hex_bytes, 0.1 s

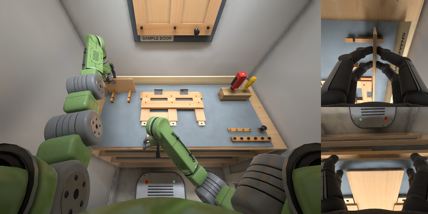R -9 680 196, 0 100 1, -100 0 0, 126, tips 19 -81 142, 18 81 142, -18 81 142, -18 -81 142. L -332 574 599, 0 100 0, 0 0 100, 0, tips 18 8 145, 18 -8 146, -18 -8 146, -18 8 146. Base. Head 0 56. Camera 708, 0 83 56, 100 0 0

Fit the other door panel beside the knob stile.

8257FD802800800800000800800800800800800800800800800800800800800800800800800FFF800800800800800800800800800800800800800800800800800
